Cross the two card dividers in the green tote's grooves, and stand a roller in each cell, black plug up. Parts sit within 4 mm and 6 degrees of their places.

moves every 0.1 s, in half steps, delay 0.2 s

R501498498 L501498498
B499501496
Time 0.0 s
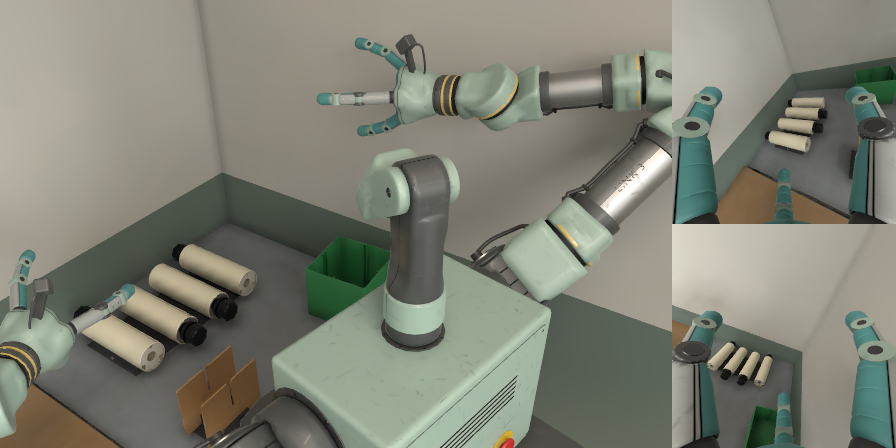C533 R506600501413513547549521585142t500418647i571541647m429541647e622583447 L405647431506517598599484497142t500582647i571459647m429459647e400675315

B496503487
B491507473
L504496495 B487511459
B483515446
B480518436
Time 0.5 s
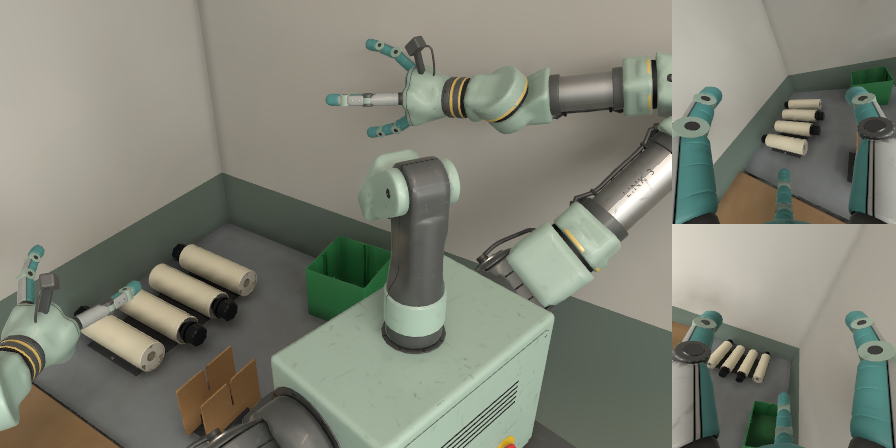C533 R511600500415513551553521582142t500418647i571541647m429541647e624582442 L407647435510518598598484492142t500582647i571459647m429459647e398675317

B478520428
B477521422
R500498500 B476522419
B475522419
B476522422
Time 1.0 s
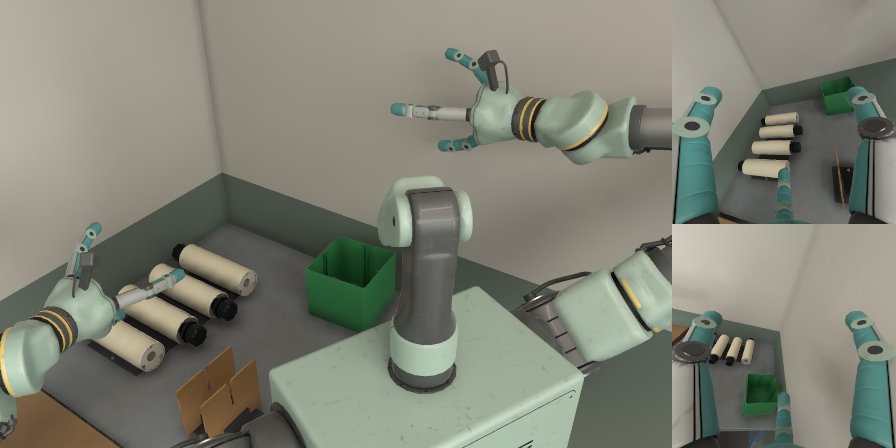C533 R540600484430513570571521567142t500418647i571541647m429541647e635583405 L423647446533517593594484469142t500582647i571459647m429459647e387675334

B478520426
B480518434
B483515444
B486512456
B491508469
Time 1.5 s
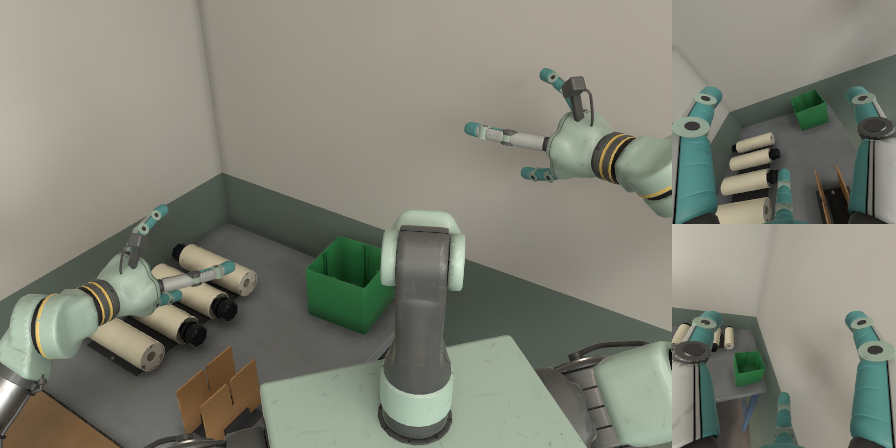C533 R565600461450513586586521547142t500418647i571541647m429541647e637583359 L442647455556517581583484446142t500582647i571459647m429459647e379675356

B495504484
hold
hold
hold
hold
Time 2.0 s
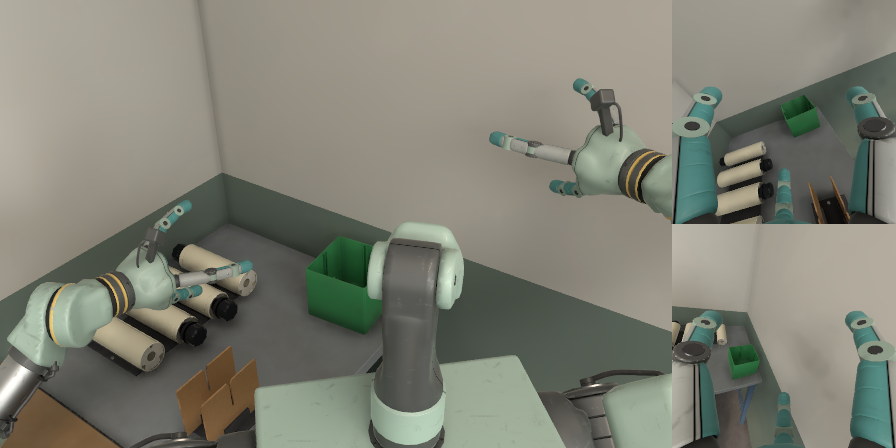C533 R571600454456513589589521540142t500418647i571541647m429541647e634582343 L448647456562517577578484440142t500582647i571459647m429459647e377675365

hold
hold
hold
hold
R512492497501496511500t500505500i496498500m504498500 L500500500t500495500i495503500m505503500
